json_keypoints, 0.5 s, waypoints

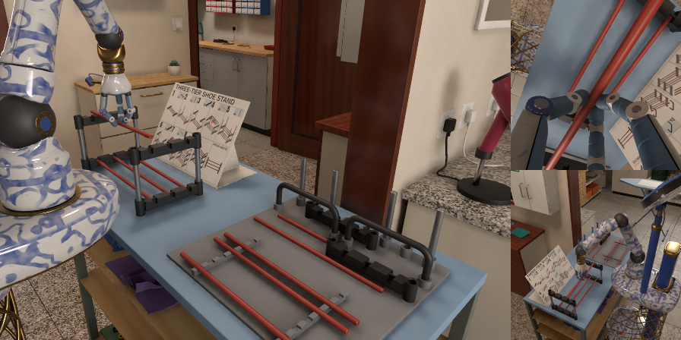R 373 289 1017, 2 3 -100, 100 2 2, 6, tips 0 -17 146, 5 5 146, -7 5 144. Base. Camera -102 -852 1366, 62 68 -40, 74 -67 2
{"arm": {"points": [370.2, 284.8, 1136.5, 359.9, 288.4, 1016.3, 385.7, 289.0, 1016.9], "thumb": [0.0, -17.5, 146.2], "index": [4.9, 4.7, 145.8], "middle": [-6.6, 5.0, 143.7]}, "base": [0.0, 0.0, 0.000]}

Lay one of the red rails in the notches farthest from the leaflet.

{"arm": {"points": [369.2, 284.5, 1136.2, 361.5, 289.2, 1016.1, 381.5, 289.7, 1016.5], "thumb": [0.0, -0.6, 137.4], "index": [-4.1, -6.3, 138.8], "middle": [6.3, -5.5, 133.8]}, "base": [0.0, 0.1, 0.000]}
